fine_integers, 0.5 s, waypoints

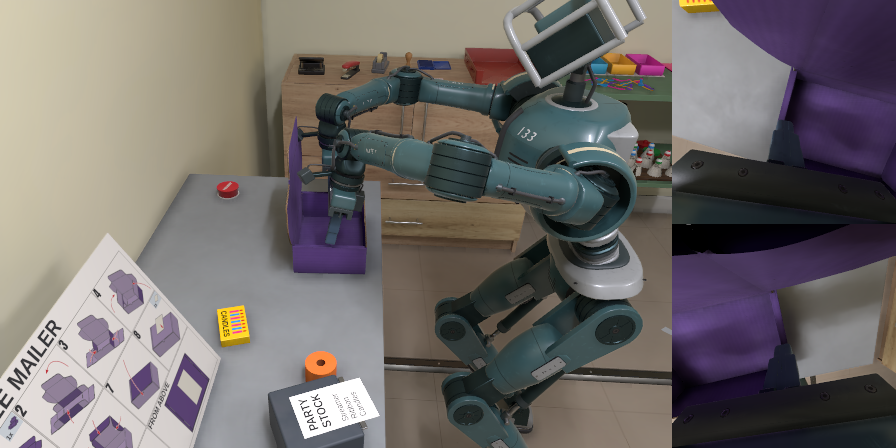R 520 -67 87, 0 -10 -100, 8 -99 10, 0. L 506 152 88, 20 12 -97, 8 -99 -11, 0. Base. Camera 434 1119 739, 5 -84 -54, -100 -7 1
52006,-6737,8743,30402,1191,-66,0,50568,15161,8807,-30094,-1056,-3175,0,0,0,0

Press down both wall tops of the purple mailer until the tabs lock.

51971,-6536,7040,30392,1173,-13,22,50590,15189,6989,-30094,-1067,-3191,0,1,21,2
